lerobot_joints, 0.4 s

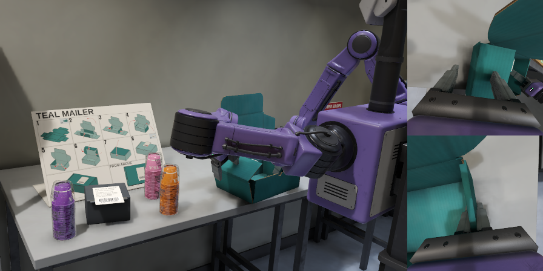R joints 149 -4 19 126 -73 -14 -88, 461 -136 831, 36 1 -93, 3 -100 1, 13. L joints 120 69 57 131 77 56 52, 451 150 904, 32 -43 -84, 3 -89 46, 74. Torso joints 668. Base. Camera -429 1008 1347, 73 -63 -26, -64 -77 5
{"right_j1.pos": 149.3, "right_j2.pos": -3.8, "right_j3.pos": 18.6, "right_j4.pos": 125.9, "right_j5.pos": -72.8, "right_j6.pos": -14.3, "right_j7.pos": -87.6, "right_grip.pos": 14, "left_j1.pos": 120.3, "left_j2.pos": 68.7, "left_j3.pos": 57.4, "left_j4.pos": 131.0, "left_j5.pos": 76.7, "left_j6.pos": 55.8, "left_j7.pos": 52.1, "left_grip.pos": 79, "t1.pos": 668.4, "forward.pos": 0.0, "left.pos": 0.0, "turn_left.pos": 0.0}

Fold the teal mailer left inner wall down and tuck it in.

{"right_j1.pos": 148.6, "right_j2.pos": -3.2, "right_j3.pos": 18.7, "right_j4.pos": 125.4, "right_j5.pos": -72.3, "right_j6.pos": -15.0, "right_j7.pos": -88.3, "right_grip.pos": 0, "left_j1.pos": 115.3, "left_j2.pos": 62.9, "left_j3.pos": 58.2, "left_j4.pos": 130.1, "left_j5.pos": 74.8, "left_j6.pos": 46.5, "left_j7.pos": 62.1, "left_grip.pos": 66, "t1.pos": 668.2, "forward.pos": 0.0, "left.pos": 0.0, "turn_left.pos": 0.0}
